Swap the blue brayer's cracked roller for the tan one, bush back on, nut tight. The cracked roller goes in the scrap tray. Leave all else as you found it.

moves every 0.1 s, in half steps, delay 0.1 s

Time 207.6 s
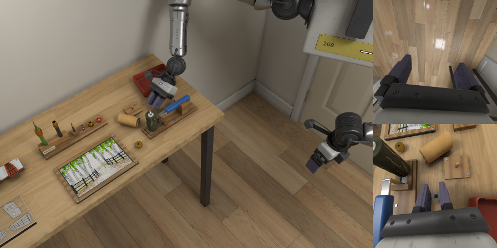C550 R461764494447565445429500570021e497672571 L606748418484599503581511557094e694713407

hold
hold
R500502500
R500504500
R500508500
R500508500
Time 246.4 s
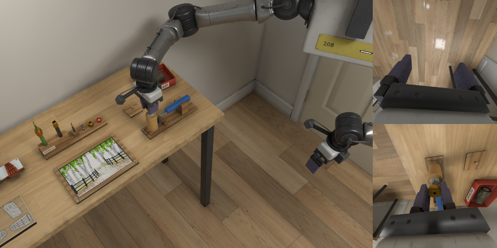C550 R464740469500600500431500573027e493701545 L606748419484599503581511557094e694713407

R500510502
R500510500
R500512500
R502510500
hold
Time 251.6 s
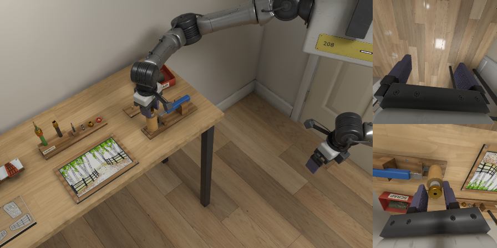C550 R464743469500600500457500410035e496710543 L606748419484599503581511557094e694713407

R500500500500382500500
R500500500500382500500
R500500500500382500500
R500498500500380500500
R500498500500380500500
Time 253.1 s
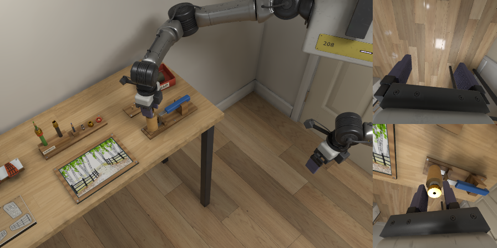C550 R464743469500600500524500597035e493701545 L606748419484599503581511557094e694713407

R500500500500380500500
R500500500500382500500
R500500500500382498500
R500500500500390498500
R500500500500432500500
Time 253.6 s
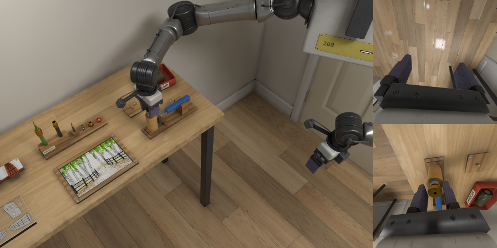C550 R464743469501600500423500564035e493699545 L606748419484599503581511557094e694713407

R500500500500474500500
hold
hold
R500500500500502500465
R500500500500504500500
R500500500500510500500
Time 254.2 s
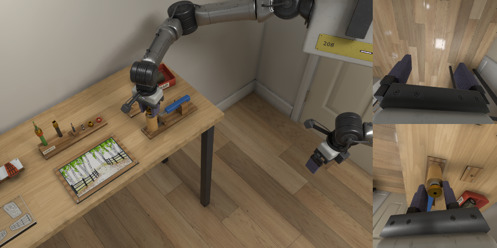C550 R464743469500600500412500547035e493699545 L606748419484599503581511557094e694713407

R500500500500520500500
R500500500500554500500
R500500500500590500500
R500500500500608502500
R500500500500610502500
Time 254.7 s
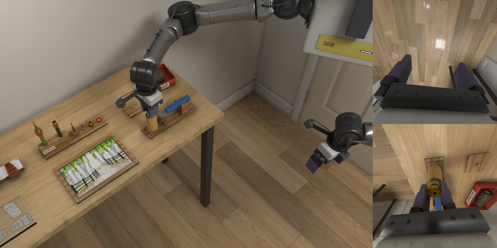C550 R464743469501600500438500578027e493699545 L606748419484599503581511557094e694713407

R500500500500610500500
R500500500500612500500
R500500500500612500500
R500500500502612500500e500500498
R500500500502610500500
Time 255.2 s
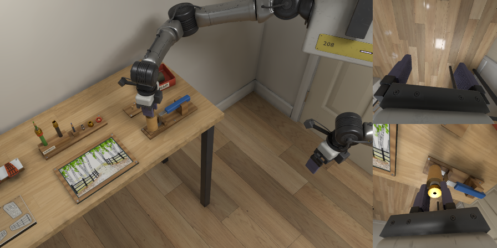C550 R464743469500600500536500593027e493701545 L606748419484599503581511557094e694713407

R500500502500610500500
R500500502500612498500
R500500502500612498500
R500500500502610500500
R502500500502610500500
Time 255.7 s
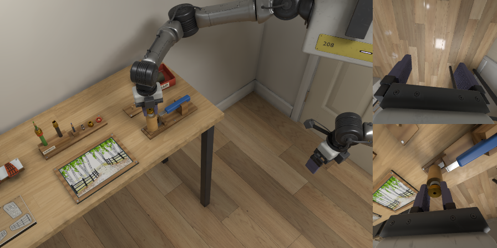C550 R464743469500600499599500516027e493702545 L606748418484599503581511557094e694713407

R502500500500610500500
R500500502500610498500
R500500502500610498500
R502500500500612500500
R502502500500610500500
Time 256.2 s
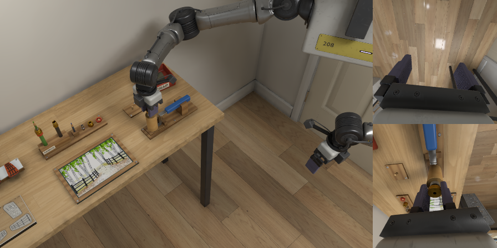C550 R464743469500600500564500423027e494705544 L606748418484599503581511557094e694713407

R502502500500610500500
R502500500500612500500
R502500500500612500500
R500502502500610500500
R500502502500610500500
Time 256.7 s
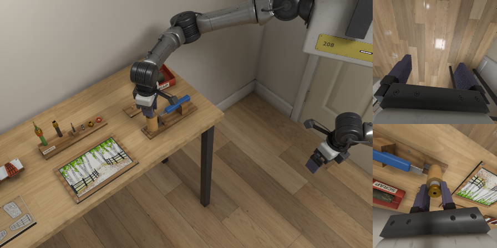C550 R464743469500600500466500406027e495709543 L606748419484599503581511557094e694713407

R500500500500612500500
R502500500500612500500
R500500500500610500500
R500502500500602500500e508516497
R500500500500564500500
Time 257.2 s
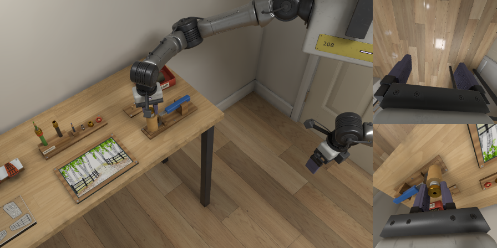C550 R464743469500600500402500482027e497714542 L606748419484599503581511557094e694713407

R500500500500524500500
hold
hold
R500500500500498500510
R500500500500496500508
R500500500500492500500
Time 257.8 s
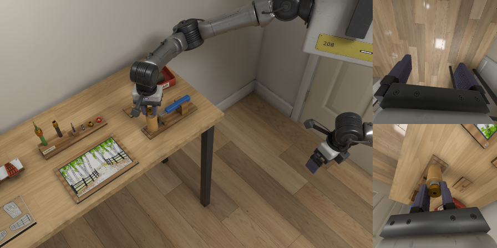C550 R464743469500600500401500511027e498715541 L606748419484599503581511557094e694713407

R500500500500480500500
R500500500500446500500
R500500500500410500500
R500500500500392500500
R500500500500388500500
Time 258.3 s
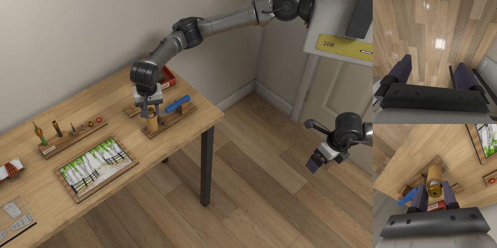C550 R464744469500600500404500471035e497713542 L606748419484599503581511557094e694713407

R500500500500390500500
R500500500500390500500
R500500500500390500500
R500498500500390500500
R500498500500390500500
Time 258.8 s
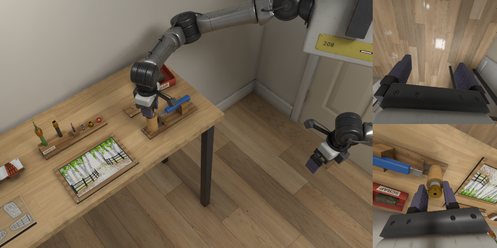C550 R464744469500600500477500403035e495708544 L606748419484599503581511557094e694713407

R500500500500390498500
R500500500500390500500
R498500500500390500500
R500500500500388500500
R500500500500390500500
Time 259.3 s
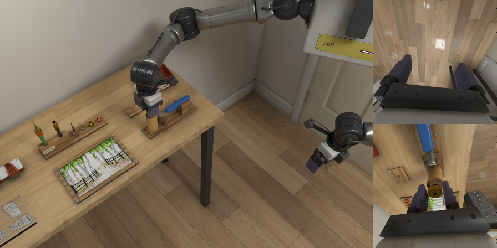C550 R464743469500600500572500431035e494705544 L606748419484599503581511557094e694713407

R500500500500390500500
R500500500500390500500
R500500500500390500500
R500500500500390500500
R500500500500390500500
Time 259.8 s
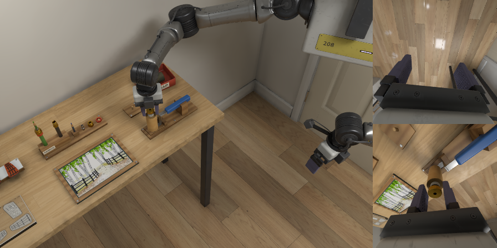C550 R464744469500600500596500527035e493702545 L606748419484599503581511557094e694713407

R500500500500388500500
R500500500500388500500
R500500500500390500500
R500500500500390500500
R500500500500390500500
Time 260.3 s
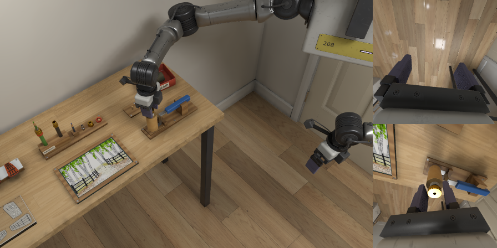C550 R464744469500600500525500597035e493700545 L606748419484599503581511557094e694713407

R500500500500390500500
R500500500500390500500
R500500500500388500500
R500500500500398500500
R500500500500436500500
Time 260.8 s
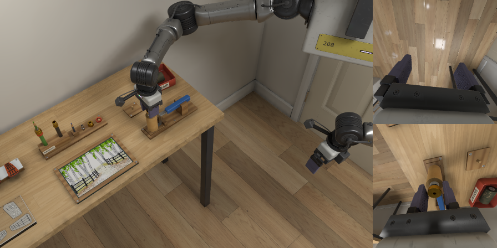C550 R464744469500600500429500570035e493699545 L606748419484599503581511557094e694713407

R500500500500476500500
hold
hold
R500500500500502500465
R500500500500504500500
R500500500500508500500
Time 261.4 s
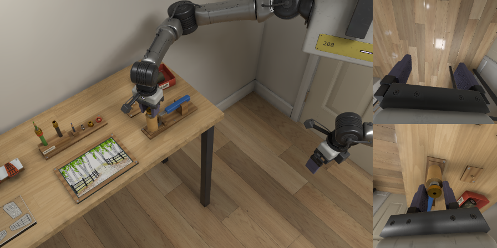C550 R464744469500600500412500548035e493699545 L606748419484599503581511557094e694713407

R500500500500520500500
R500500498500556500500
R500500498500592500500
R500500500500608500500
R500500500500610500500
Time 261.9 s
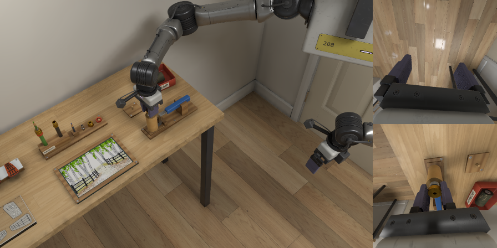C550 R464744469500600500438500579027e493700545 L606748419484599503581511557094e694713407

R500500500500610500500
R500500500500610500500
R500500500500610500500e500500500
R500500500500610500500
R500500500500610500500
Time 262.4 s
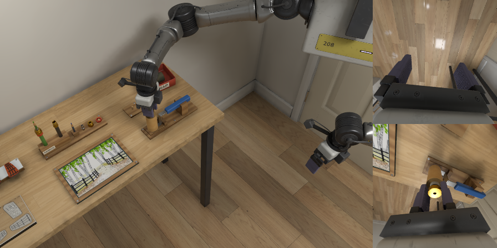C550 R464744469500600500536500593027e493701545 L606748418484599503581511557094e694713407

R500500500500610500500
R500500500500612500500
R500500500500612500500
R500498500500610500500
R500498500500610500500
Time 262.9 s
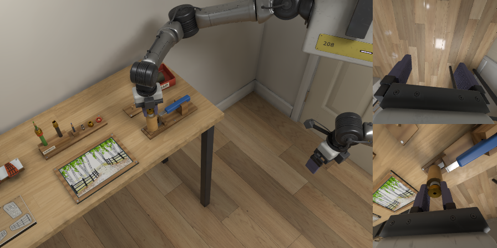C550 R464744469500600500599500515027e493703545 L606748419484599503581511557094e694713407

R500500500500610500500
R500500500500612500500
R500498500500612500500
R500498500500610500500
R502500500500610500500
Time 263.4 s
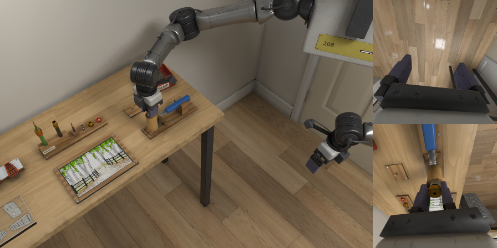C550 R464744469500600500563500422027e494705544 L606748419484599503581511557094e694713407

R500500500500610500500
R500498500500610498500e502506498
R500498500500612498500
R500498500500612500500
R500500500500610500500
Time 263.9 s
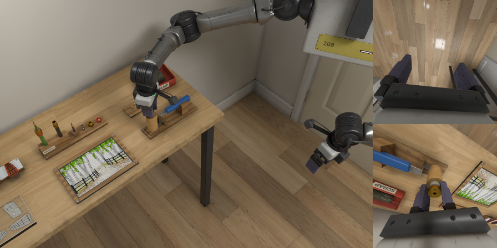C550 R464744469500600500465500406027e495708544 L606748419484599503581511557094e694713407

R500498500500610500500
R500498500500610500500
R500498500500610500500
R500498500500604500500
R500498500500566498500
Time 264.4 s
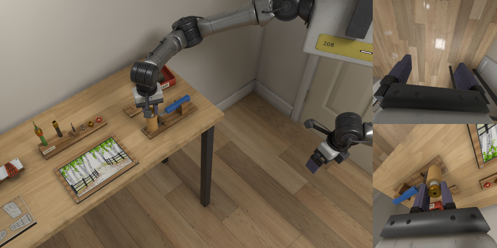C550 R464744469499600500402499482027e497713542 L606748419484599503581511557094e694713407

hold
R500498500502504500500
hold
hold
hold
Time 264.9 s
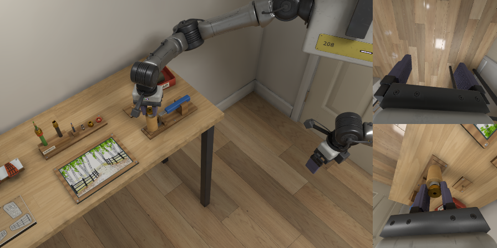C550 R464744469499600500401499512027e498715541 L606748419484599503581511557094e694713407

hold
hold
R498496500
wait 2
R500498500
hold
R500498500500498500510
R500498500500498498508
R500498500500494498500
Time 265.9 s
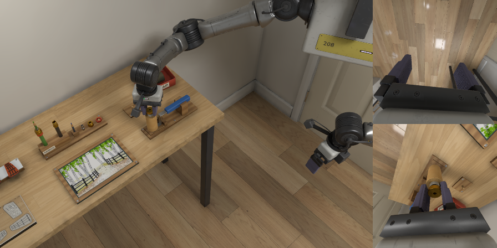C550 R464744469500600500401500511028e497715541 L606748419484599503581511557094e694713407

R500500500500490500500
R500500500500464500500
R500500500500424500500
R500500500500400500500
R500500500500392500500
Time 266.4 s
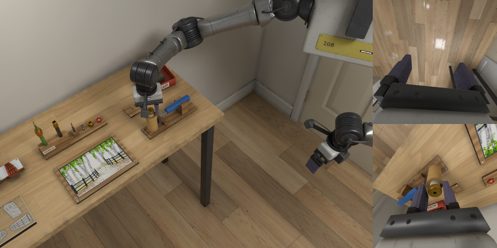C550 R464743469500600500404500471035e497713542 L606748418484599503581511557094e694713407

R500500500500390500500
R500500500500388500500
R500500500500388500500
R500500500500390500500
R500498500500390500500
